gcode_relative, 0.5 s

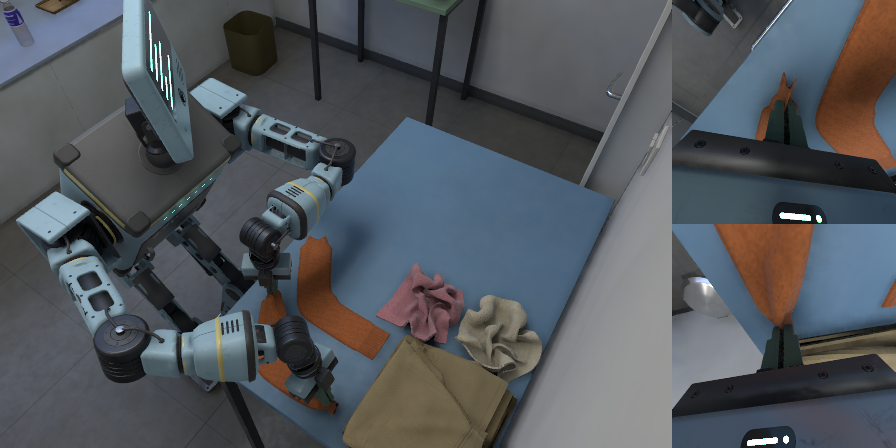R 696 -158 846, 34 0 -94, -1 100 0, 3. L 423 -8 847, 1 -1 -100, 83 56 0, 4. Base. Camera 982 -480 1962, -38 51 -77, 82 57 -3

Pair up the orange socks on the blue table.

T1 G91 G1 X-1.4 Y8.6 Z23.6 A0.0 B0.0 C0.0 S2.4
T2 G91 G1 X-4.2 Y8.7 Z21.7 A0.2 B0.2 C0.2 S0.0
